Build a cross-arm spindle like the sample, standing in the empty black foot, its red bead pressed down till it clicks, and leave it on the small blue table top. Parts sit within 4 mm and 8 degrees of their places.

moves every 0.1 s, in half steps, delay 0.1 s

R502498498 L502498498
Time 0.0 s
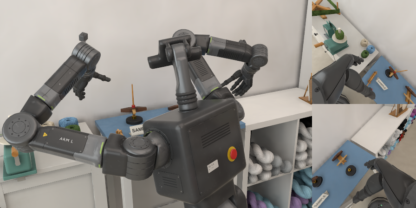C519 R577601599427566518556542572096t515488623i521606624m504606625r487607622l472604602e525547574 L438579548540558571590461481096t515512623i521394624m504394625r487393622l472396602e404588459

B499497500
B496488499
B491475497
B487463496
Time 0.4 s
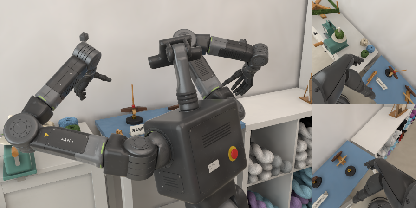C519 R579600599427566519556541572096t515488623i521606624m504606625r487607622l472604602e527547575 L440579549541558571590460481096t515512623i521394624m504394625r487393622l472396602e406588460

B484453495
B481445495
B479440494
B479439494
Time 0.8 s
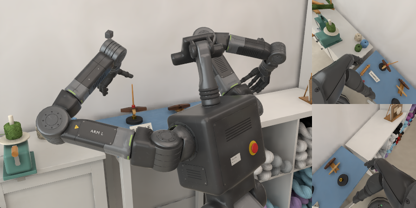C519 R602601609427566519557542571096t515488623i521606624m504606625r487607622l472604602e547547584 L462579561541558570590461480096t515512623i521394624m504394625r487393622l472396602e423587471

B479440494
B480442494
B482448494
B485457495
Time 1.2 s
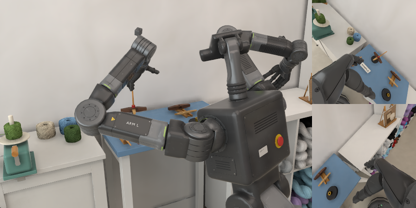C519 R628601619427566521558542570096t515488623i521606624m504606625r487607622l472604602e572547595 L488579574543558569589461478096t515512623i521394624m504394625r487393622l472396602e447588484

B489468497
B493480498
B497492499
hold
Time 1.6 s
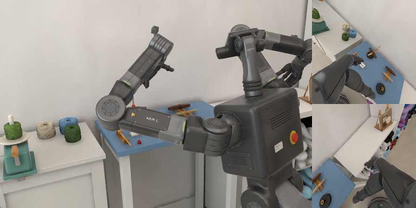C519 R641601624427565521558542569096t515488623i521606624m504606625r487607622l472604602e586547601 L500579580543558569589461477096t515512623i521394624m504394625r487393622l472396602e461588492

hold
hold
hold
hold
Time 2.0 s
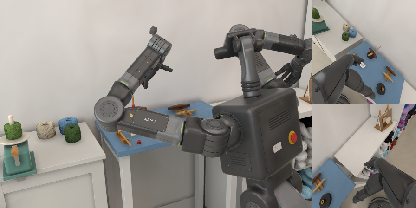C519 R640600624428566521559542569096t515488623i521606624m504606625r487607622l472604602e587547601 L499579579543558569589460477096t515512623i521394624m504394625r487393622l472396602e461588492

hold
hold
hold
Lm500502500
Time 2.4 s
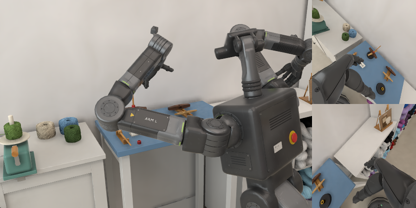C519 R640601624428566521559542569096t515488623i521606624m504606625r487607622l472604602e587547601 L499579580543558569589461477096t515512623i521394624m504394625r487393622l472396602e461588492

Li498500500m500519499r500511501l500502501
Li496500500m500544485r500542494l502524507
Li495500500m501555462r502563467l506554496
Lm502541456r503551448l507561468
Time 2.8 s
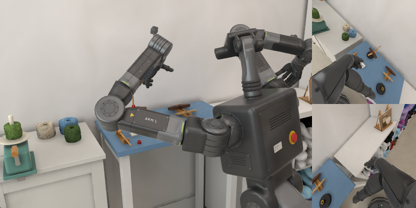C519 R640601624428566521559542569096t515488623i521606624m504606625r487607622l472604602e587547601 L499579580543558569589460477086t515512623i518395624m504428617r487423620l473411608e461588492

Li498500500m502518469l505539455
Lm501504487l501511465
Lm500501494l500500486
Lm500500496r500499495l501500495
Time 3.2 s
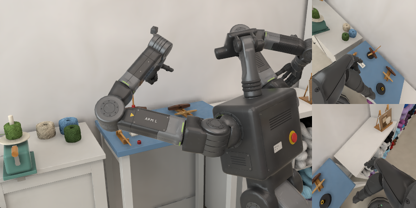C519 R640601624428566521559542569096t515488623i521606624m504606625r487607622l472604602e587547601 L499579580543558569589460477072t515512623i516395624m506456578r490461571l478462564e461588492

Rm500498500 Lm500500497l501499496
Ri498500500m500481499r500489501l500498501 Lr500500498l501500498
Ri496500500m500456485r500458494l502476507 Lr500500499l500499499
Ri495500500m502445462r502437467l506446496
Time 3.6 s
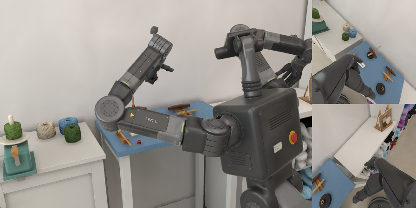C519 R640601624428566521559542569096t515488623i520606624m504594625r487599622l472602603e587547601 L499579580543558569589461477072t515512623i515394624m506456575r490460567l479462560e461588492

Rm502459456r503449448l507439468
Ri498500500m502482469l505461455
Rl501489465
Rm500499494r500500495l500501484
